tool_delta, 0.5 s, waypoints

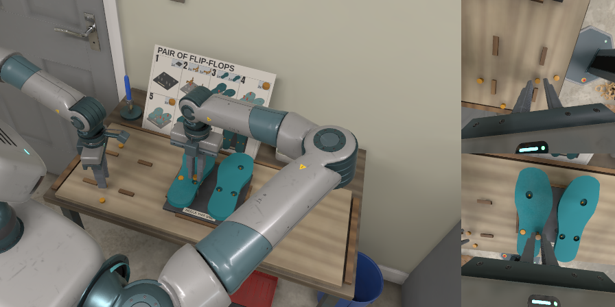R -27 848 702, 0 100 0, 95 0 -31, 15. L -303 922 726, 0 100 0, 6 0 -100, 29. Base. Camera 978, 6 73 68, 100 -9 0

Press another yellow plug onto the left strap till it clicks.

R501499522500500500485 L500499505500500523500 B500500500
